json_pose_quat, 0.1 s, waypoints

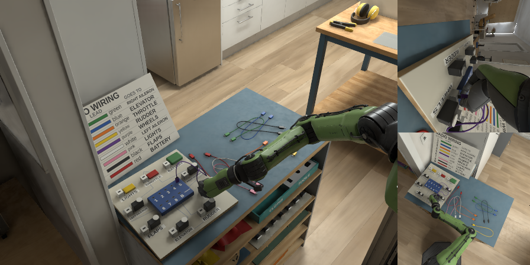R 473 -478 930, 21 -77 -60, 95 30 -5, 0, tips 9 36 123, 16 56 124, 7 45 63, -11 44 55. Base. Camera 824 313 1941, -30 -69 -66, -90 44 -4
{"arm": {"position": [0.473, -0.478, 0.930], "rotation": [0.347, 0.522, 0.727, -0.281], "gripper": 0.000, "thumb": [0.009, 0.036, 0.123], "index": [0.016, 0.056, 0.124], "middle": [0.007, 0.045, 0.063], "ring": [-0.011, 0.044, 0.055]}, "base": [0.000, 0.000, 0.000]}

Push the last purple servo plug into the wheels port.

{"arm": {"position": [0.472, -0.480, 0.926], "rotation": [0.346, 0.524, 0.725, -0.283], "thumb": [0.023, 0.063, 0.111], "index": [0.022, 0.029, 0.110], "ring": [-0.011, 0.043, 0.055]}}
